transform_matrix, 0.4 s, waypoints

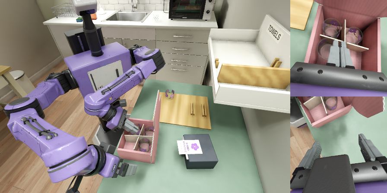R 615 -179 949, -9 42 -90, 87 47 14, 94. L 480 -49 862, 51 49 -71, 70 -71 0, 6. Base. Camera 838 -204 1418, -62 39 -68, 58 82 -6
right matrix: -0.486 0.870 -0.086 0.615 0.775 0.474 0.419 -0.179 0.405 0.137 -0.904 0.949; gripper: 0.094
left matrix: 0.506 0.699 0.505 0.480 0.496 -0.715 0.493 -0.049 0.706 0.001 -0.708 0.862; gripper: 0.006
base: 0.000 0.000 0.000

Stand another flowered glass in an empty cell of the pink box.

right matrix: -0.488 0.868 -0.088 0.616 0.772 0.477 0.421 -0.179 0.407 0.138 -0.903 0.949
left matrix: 0.510 0.697 0.505 0.480 0.493 -0.717 0.493 -0.049 0.705 -0.003 -0.709 0.844; gripper: 0.000
